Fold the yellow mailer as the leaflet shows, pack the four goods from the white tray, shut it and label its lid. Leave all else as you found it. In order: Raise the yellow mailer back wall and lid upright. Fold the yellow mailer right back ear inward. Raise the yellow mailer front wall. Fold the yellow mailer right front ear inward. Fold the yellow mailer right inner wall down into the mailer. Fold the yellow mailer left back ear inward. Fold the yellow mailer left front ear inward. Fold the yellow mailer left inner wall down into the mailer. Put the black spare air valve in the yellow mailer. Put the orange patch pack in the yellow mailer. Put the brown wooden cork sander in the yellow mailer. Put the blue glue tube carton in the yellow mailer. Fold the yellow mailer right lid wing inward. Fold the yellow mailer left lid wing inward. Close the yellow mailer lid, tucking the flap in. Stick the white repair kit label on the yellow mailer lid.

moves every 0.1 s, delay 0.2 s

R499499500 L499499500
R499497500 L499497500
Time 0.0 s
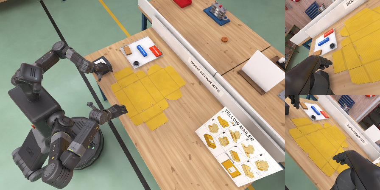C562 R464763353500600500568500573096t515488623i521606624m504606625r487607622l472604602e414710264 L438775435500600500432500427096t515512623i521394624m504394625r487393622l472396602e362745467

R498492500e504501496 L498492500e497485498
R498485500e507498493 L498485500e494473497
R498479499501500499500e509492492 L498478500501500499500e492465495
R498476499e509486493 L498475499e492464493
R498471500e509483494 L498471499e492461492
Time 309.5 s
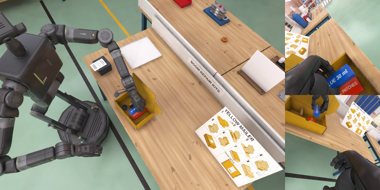C562 R431780303501600503598499520054t515513624i521581625m504582626r487582622l473584609e333730274 L497786374500600500438499578029t514478625i521434626m504434625r487436622l473437609e448710456

L501533503
L500528502
L500522502
L500514501
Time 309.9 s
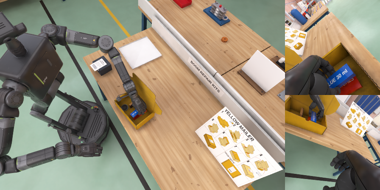C562 R432780303501600503598499520054t515513624i521581625m504582626r487582622l473584609e333730274 L498799374500600501437499578029t514478624i521433626m504434625r487436622l473437609e446716454

hold
hold
hold
Lt500491498i500504499m500501500r500503499
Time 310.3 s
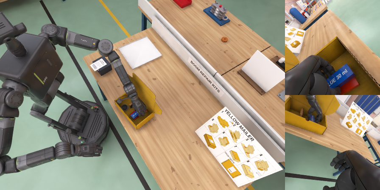C562 R431780303501600503598499520054t515513624i521581625m504582626r487582622l473584609e333730274 L498805375500600500437500578029t514478624i521434626m504434625r487436622l473437609e445721452

Lt500497500i500501500r500501500
L499501502t500501500i500499500m500499500r500499500
Lt500501500i500498500m500498500r500498500l500498500
Lt500501500i500498500m500497500r500497500l500497500
Lt500502500i500497500m500497500r500497500l500496500
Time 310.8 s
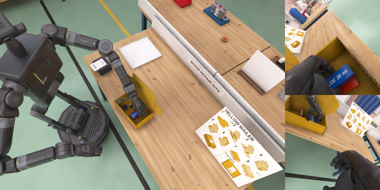C562 R432780303501600503598499520054t515513624i521581625m504582626r487582622l473584609e333730274 L498806375500600500437500578033t515480625i521432626m504433625r487435622l473437609e445721452

Lt500505500i500492500m500494500r500493500l500493500
Lt500506500i500487500m500492501r500488500l500487500
Lt500503499i500487499l500488500
Lt501500500i500496500m500496501l500492500
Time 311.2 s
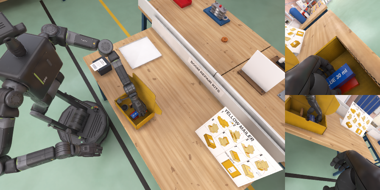C562 R432780303501600503598499520054t515513624i521581625m504582626r487582622l473584609e333730274 L498806375500600500437500578044t514484625i521425626m504427625r487427622l473428609e445721452

Li500501500m500498500
Li500503500
Ll500499500
Li500501500
